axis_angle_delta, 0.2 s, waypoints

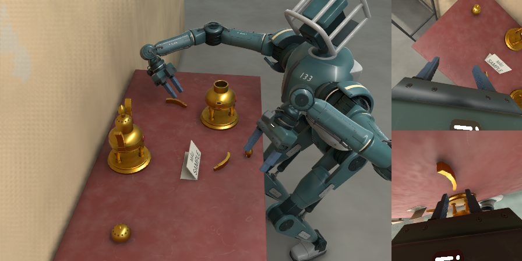R 503 -291 60, -44 48 -76, -74 -67 0, 40. L 452 362 255, 55 4 -83, 9 -100 1, 80. Base. Camera 861 1070 1021, -24 -73 -64, -95 31 0

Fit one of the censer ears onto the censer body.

right position: 0.0 0.1 -1.9; rotation: 0.31 0.95 0.00 0.5
left position: 0.0 0.0 0.0
base: 0.0 0.0 0.0
